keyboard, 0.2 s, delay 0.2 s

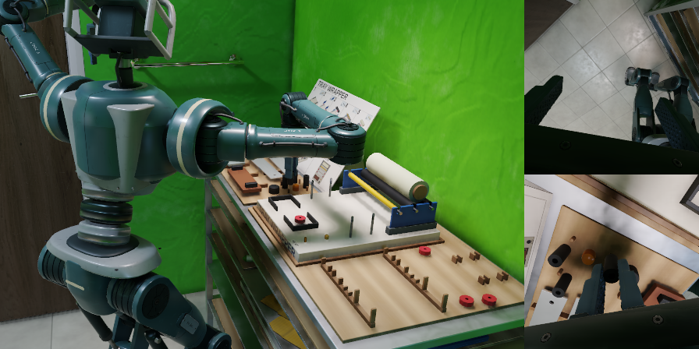R 99 564 1421, 0 100 1, -52 0 -86, 16. L -498 313 1720, 0 100 0, 86 0 -52, 110. Base. Camera 640, 1 37 93, 100 -3 0

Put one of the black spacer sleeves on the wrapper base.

R> d18 r18 s32 q1 x8
